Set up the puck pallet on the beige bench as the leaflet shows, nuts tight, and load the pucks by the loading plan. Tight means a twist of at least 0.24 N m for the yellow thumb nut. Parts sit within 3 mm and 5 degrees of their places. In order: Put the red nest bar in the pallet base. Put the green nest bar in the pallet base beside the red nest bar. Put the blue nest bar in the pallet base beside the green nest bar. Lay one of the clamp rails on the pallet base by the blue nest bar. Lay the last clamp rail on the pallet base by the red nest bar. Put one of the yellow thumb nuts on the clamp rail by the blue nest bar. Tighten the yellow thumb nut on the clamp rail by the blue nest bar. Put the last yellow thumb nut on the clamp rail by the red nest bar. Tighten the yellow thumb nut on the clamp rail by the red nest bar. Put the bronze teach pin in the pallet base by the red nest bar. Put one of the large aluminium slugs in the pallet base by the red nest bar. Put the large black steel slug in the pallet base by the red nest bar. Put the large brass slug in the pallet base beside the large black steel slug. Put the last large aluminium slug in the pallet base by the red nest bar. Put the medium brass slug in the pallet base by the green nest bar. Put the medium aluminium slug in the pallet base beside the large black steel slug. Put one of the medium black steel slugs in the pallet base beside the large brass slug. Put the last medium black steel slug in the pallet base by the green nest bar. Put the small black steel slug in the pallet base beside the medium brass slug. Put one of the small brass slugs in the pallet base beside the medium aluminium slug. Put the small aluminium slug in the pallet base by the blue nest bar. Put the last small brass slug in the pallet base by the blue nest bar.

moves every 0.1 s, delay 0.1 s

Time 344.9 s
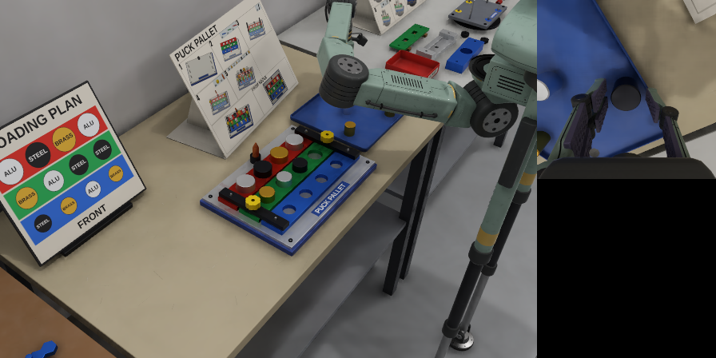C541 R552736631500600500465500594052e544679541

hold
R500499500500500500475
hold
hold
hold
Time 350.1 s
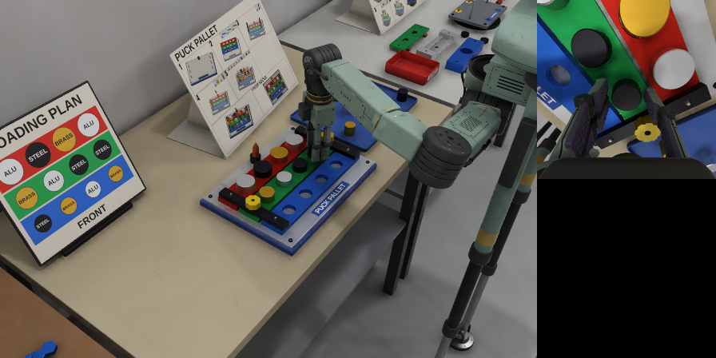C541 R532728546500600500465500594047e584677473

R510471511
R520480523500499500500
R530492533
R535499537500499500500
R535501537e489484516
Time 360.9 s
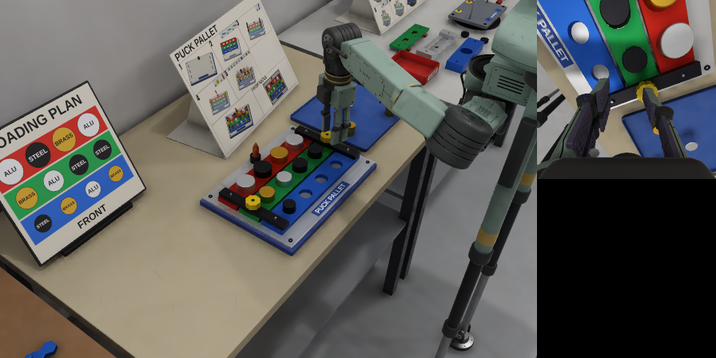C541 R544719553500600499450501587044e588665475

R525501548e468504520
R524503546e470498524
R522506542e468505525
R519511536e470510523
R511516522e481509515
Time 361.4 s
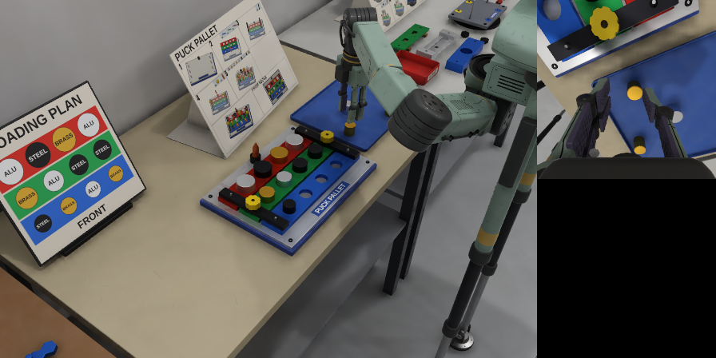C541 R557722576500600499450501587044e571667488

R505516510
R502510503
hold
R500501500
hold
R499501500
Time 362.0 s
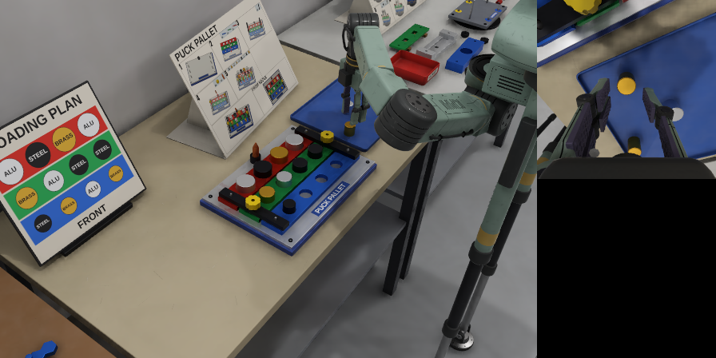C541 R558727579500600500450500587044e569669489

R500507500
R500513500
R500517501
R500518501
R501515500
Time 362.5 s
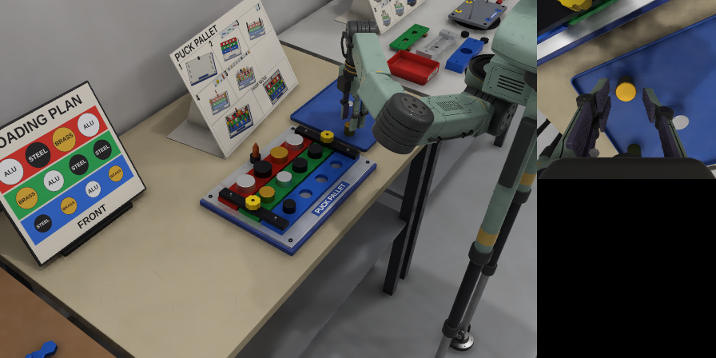C541 R558734579500600500450500587044e567672490

R500511499
R500505500
hold
hold
R500500500500500500475
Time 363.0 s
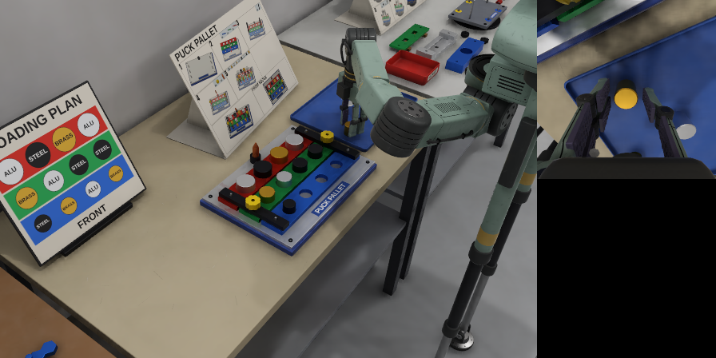C541 R558736579500600500450500587044e567673489

hold
hold
hold
hold
hold
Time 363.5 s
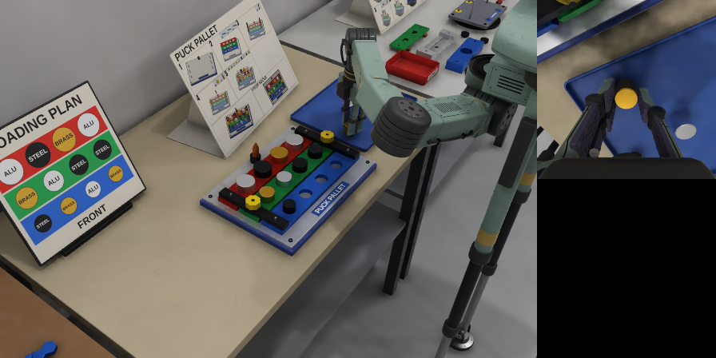C541 R558736579500600500450500587029e567673489

hold
hold
R500499500
R500491500
R499480498
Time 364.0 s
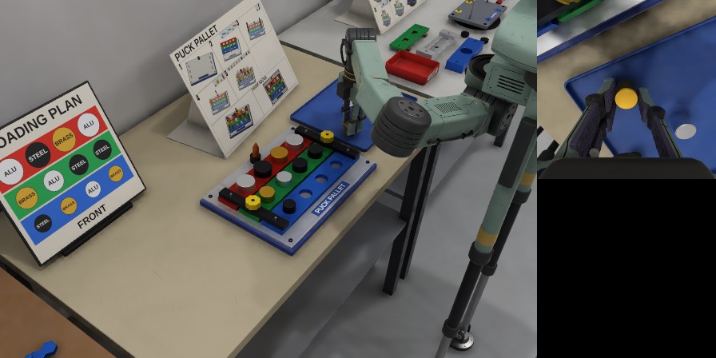C541 R558735579500600500450500587029e567672489

R496470492
R492465484
R487466473
R482472463
R479480457
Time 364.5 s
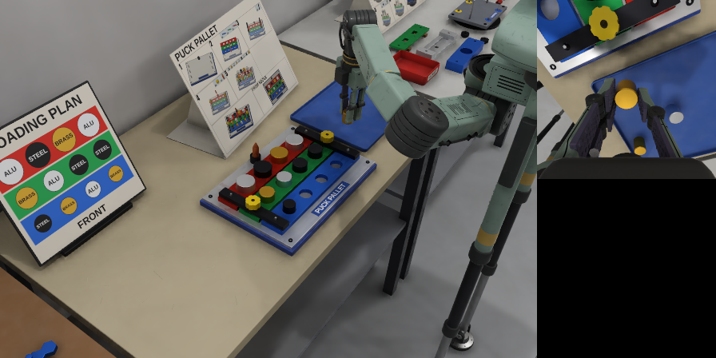C541 R553718568500600500450500587029e576670481

R478488455
R478494454e525510478
R478497454e529499481
R477498453e530493484
R477499453e524499487
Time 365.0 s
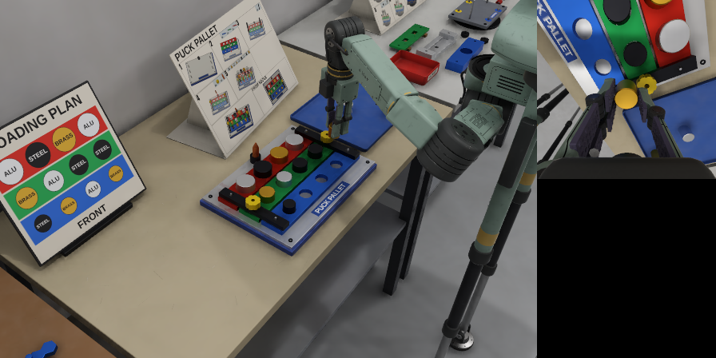C541 R541715543501600501450500587029e591672470

R477500453e519507488
R477501454e519499491
R477503453e519492494
R478507454e514499494
R482515462e507510494
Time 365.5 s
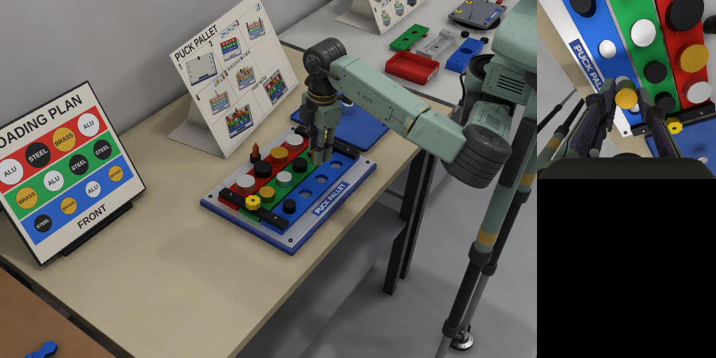C541 R529716518501600501450500587029e600673466

R485522470e504514494
R491522483
R496518493
R499511499
hold
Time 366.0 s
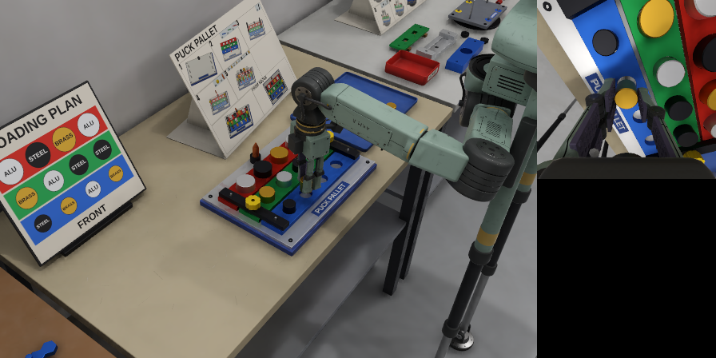C541 R525726509500600500450500587029e601679464

hold
hold
R500504501
R501510501
R501512501
R500511500
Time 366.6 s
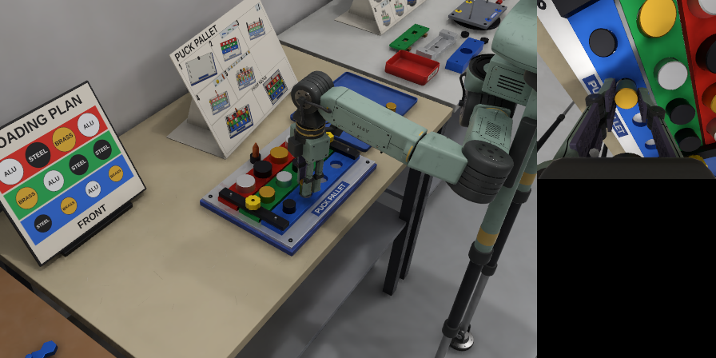C541 R525729510500600500450500587029e601680463

R500506500
hold
R500500500
hold
R500501500500500500511
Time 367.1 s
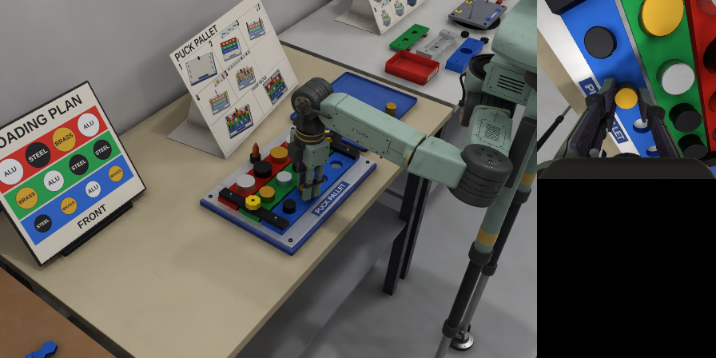C541 R525731510500600500450500587029e601681463

hold
hold
hold
R500498500
R500489500
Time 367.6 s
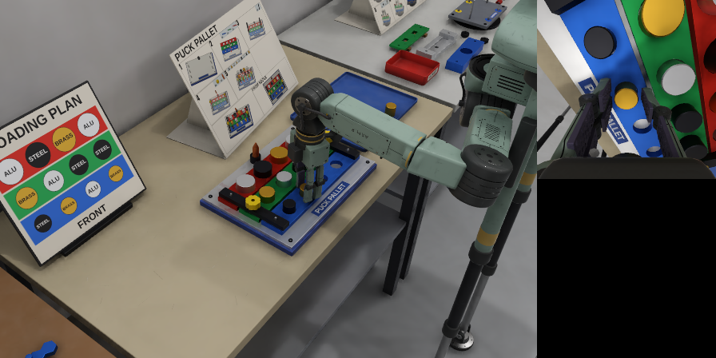C541 R525731510500600500450500587040e601681463

R501479502500500500504
R504473510
R507473521
R512481536
R517494546
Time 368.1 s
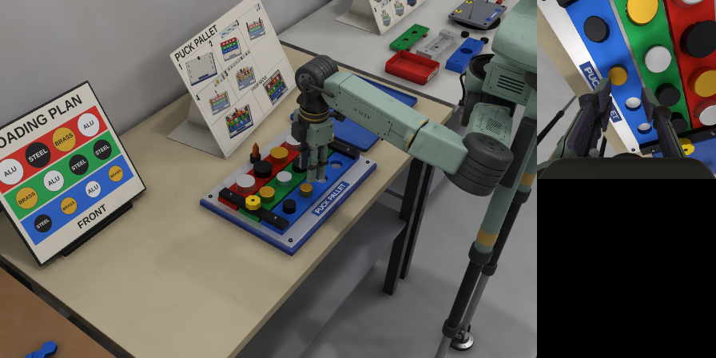C541 R528719519500600500450500587044e599674466

R519500551
R519500552e483488512
R519500553e481486515
R519500552
R519500553
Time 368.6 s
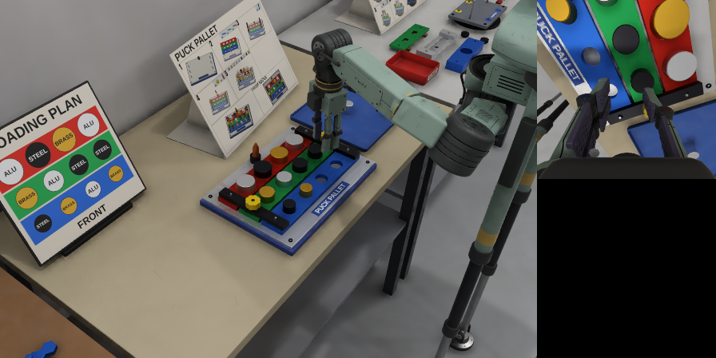C541 R538719547500600499450501587044e589668473

R519500552
R519500553e465502525
R519500552e464504528
R519501554e465498534
R519500553e464503538
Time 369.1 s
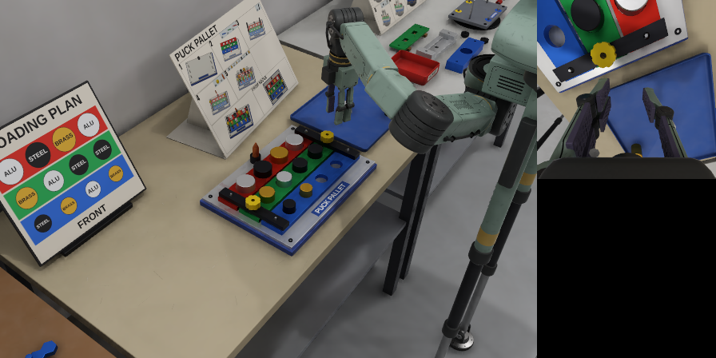C541 R548719575500600499450501587044e571665488

R519500553e465504541
R518502552e470499544
R517506547e471508543
R516511541e475512539
R510516527e484510526
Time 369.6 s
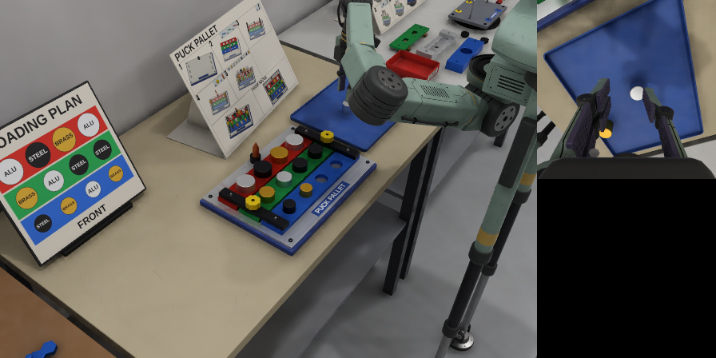C541 R558722601500600499450501587044e555668512

R504517513
R501512504
hold
hold
hold
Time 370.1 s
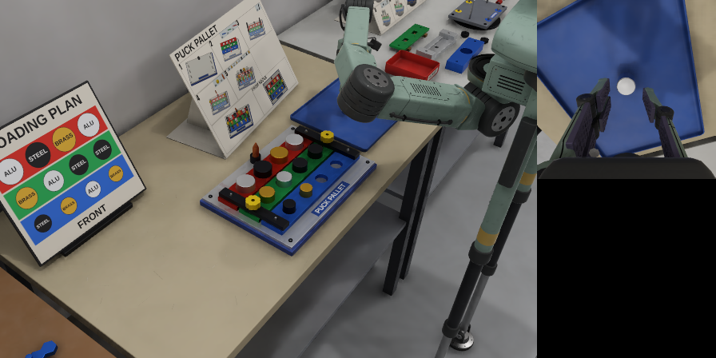C541 R559727605500600500450500587044e553670515

R500507500
R500514500
R500518500
R500517500
R500514500
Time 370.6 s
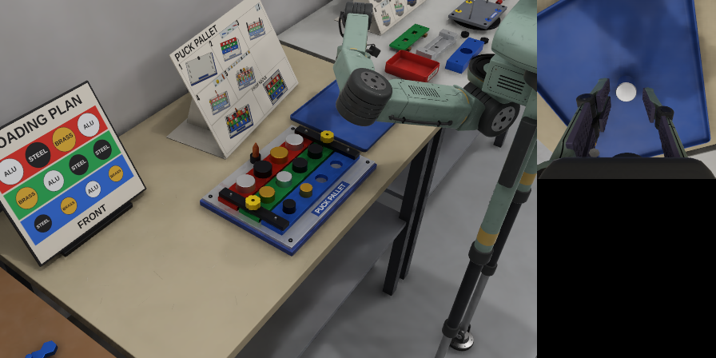C541 R559733605500600500450500587044e552673515

R500510500
R500505500
hold
hold
R500500500500500500475
hold
